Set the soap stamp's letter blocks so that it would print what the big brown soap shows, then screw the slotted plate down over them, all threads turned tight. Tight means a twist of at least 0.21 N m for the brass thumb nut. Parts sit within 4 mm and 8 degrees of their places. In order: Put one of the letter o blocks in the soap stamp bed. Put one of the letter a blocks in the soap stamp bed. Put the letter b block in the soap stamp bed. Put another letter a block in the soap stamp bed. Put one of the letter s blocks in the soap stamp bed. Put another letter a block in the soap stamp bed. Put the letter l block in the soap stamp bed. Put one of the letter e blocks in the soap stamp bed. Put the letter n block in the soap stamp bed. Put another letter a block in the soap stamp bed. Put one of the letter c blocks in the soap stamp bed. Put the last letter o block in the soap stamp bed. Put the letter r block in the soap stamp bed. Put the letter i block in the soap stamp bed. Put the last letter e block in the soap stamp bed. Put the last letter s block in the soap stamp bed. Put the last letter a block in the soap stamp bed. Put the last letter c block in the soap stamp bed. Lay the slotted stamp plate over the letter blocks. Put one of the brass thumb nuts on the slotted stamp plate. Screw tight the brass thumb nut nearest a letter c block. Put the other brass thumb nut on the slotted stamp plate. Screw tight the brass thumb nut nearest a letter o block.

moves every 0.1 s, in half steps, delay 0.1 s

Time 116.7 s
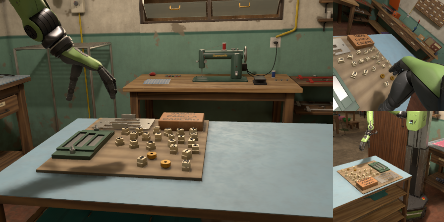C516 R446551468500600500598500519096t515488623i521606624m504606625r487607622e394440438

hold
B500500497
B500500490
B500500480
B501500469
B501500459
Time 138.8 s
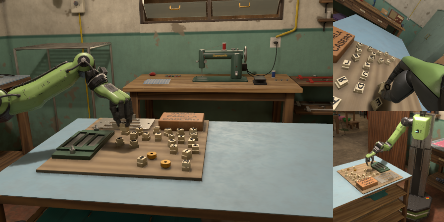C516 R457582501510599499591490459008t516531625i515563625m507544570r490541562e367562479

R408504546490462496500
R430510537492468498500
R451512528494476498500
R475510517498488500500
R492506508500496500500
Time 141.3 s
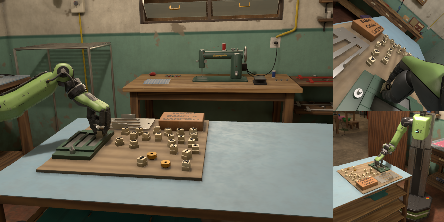C516 R441592509501600496598498478008t514531625i515563625m507544570r490541562e355567481

Rt500501500i500499500
Rt500499500i500501500
Rt500498500i500502500
Rt500497500i500503500
Ri500503500
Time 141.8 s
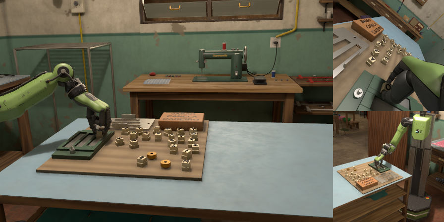C516 R441592509502600497598498478011t514529624i515565625m507544570r490541562e355567481

Ri500501500m500500501r500500501
Rm500500502r500499503
hold
Rt501500500m500500502r500499502
R500498500r500500501
R500494500m500500502r500500501
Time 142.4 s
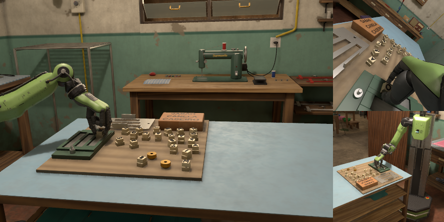C516 R441592509502600496598498478013t515528625i515566625m507544573r490540565e355567481

R500486500498500500500
R500478500
R502472502498500498500
R518474501498502498500
R538478500498504500500
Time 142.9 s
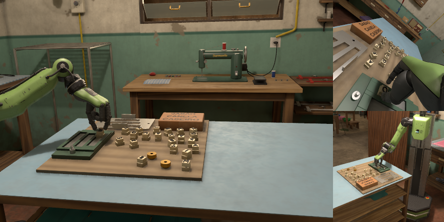C516 R442586509502600495597497478013t515528625i515566625m507544574r490540566e358567482

R566488499498504502500
R588496498
R606500497498500502500
R614500497
R614498497500498502500
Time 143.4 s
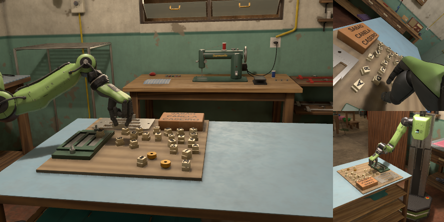C516 R466585509500600494597499477013t515528625i515566625m507544574r490540566e377561491

R610498497498496502500
R600500495498492500500
R584506496498492500500
R556518497500494500500
R528528499500496498500
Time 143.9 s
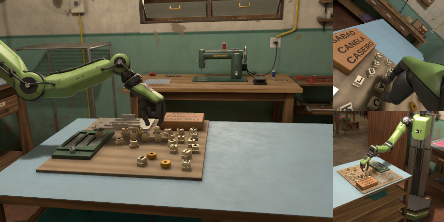C516 R489586508498600493598501482013t515528625i515566625m507544574r490540566e395549501

R510524498
hold
hold
hold
R500512498508510498500t500498500i500502500
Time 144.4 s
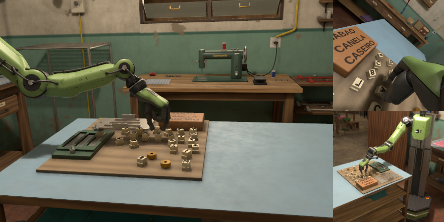C516 R491589508499600493598500483013t515528625i515566625m507544574r490540566e395548501

R500522496514520497500
R500526496
R500522498
hold
R498504502
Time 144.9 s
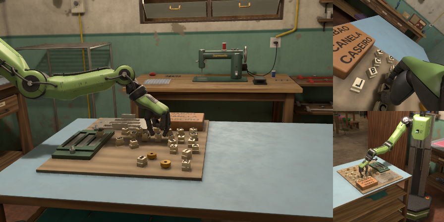C516 R491595507499600499597500474015t515526625i515568625m507544574r490540566e394549501

hold
R500500500
Rt500505500i500496500
Rt500506500i500495500
Rt500506500i500495500
Rt500505500i500495500
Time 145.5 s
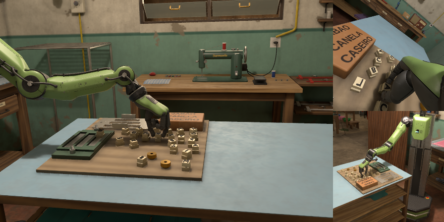C516 R491595507500600499597500474009t515530625i515564626m507544574r490540566e394549501

Rt500502499i500498499
Rt500503499i500497499m500499498r500500499
Rm500499497r500501498
hold
Rm500500498r500500498
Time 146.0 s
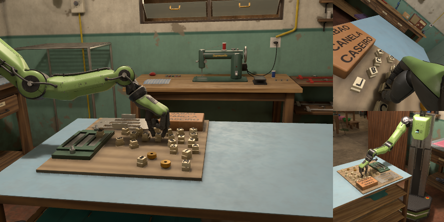C516 R491595507500600499597500474008t515531625i515563625m507543571r490541563e394549501

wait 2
R500500504488480501500
R500502506474460503500
R498502508468452504500
R498502508468450502500
R496504506468450498500
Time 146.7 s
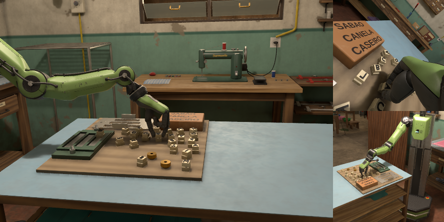C516 R491595508501598482600500502008t515531625i515563625m507544571r490540563e394550502

R496504506468452494500
R494504504468452492500
R494504504465452488500
R494504504465454484500
R492506504467456482500
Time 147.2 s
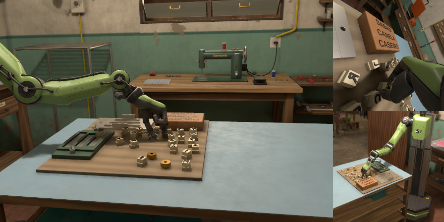C516 R491595508522587457589500545008t515531625i515563625m507544571r490540563e387556501

R492506502467458478500
R492506502469462475500
R494504500479476483500
hold
hold
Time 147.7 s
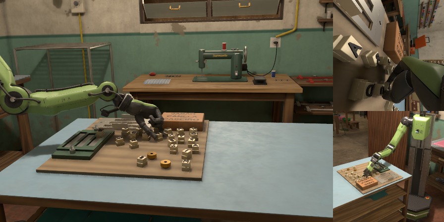C516 R490596508550569448572500570007t515531624i515563625m507544571r490540563e379561498

hold
Rt500501500i500499500
Rt501500500i500501500
Rt500499500i500502500
Rt500497500i500503500
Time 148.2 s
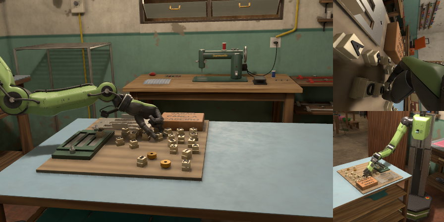C516 R490596508550569448572500570009t515530625i515565626m507544571r490540563e379561498

Rt500496500i500504500
Rt500496500m500500501r500500501
Rm500500502r500500502
hold
Rm499500502r500500502
hold
R500496500
R500490500m500500501
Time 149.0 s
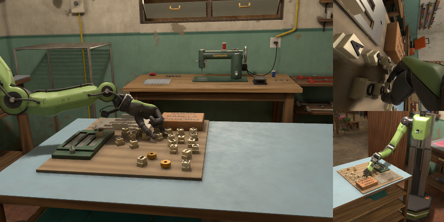C516 R490596508550569448572500570015t515526625i515568626m506543574r490540566e379561498

R502482500506508506500
R504476500519524515500
R508476500531540525500
R510484498541554528500
R510490496549564524500
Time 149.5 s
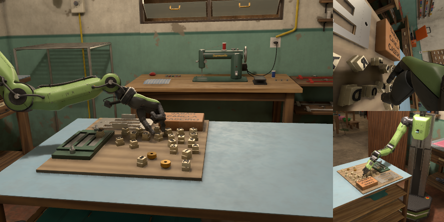C516 R490592508530583452585500553015t515526625i515568626m506543574r490540566e388555501

R508494494551568518500
R506494492549570512500
R504496490548572506500
R502498490548574498500
R500498492548574490500
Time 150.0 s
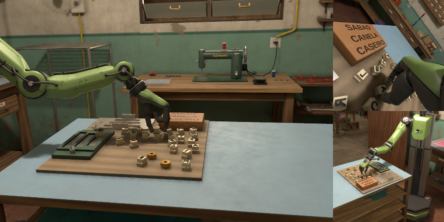C516 R491591508499599488600500491015t515526625i515568626m506543574r490540566e395549501

R496500492547570482500
R494500490549568476500
R494500492539552478500
R496500496519526489500
hold
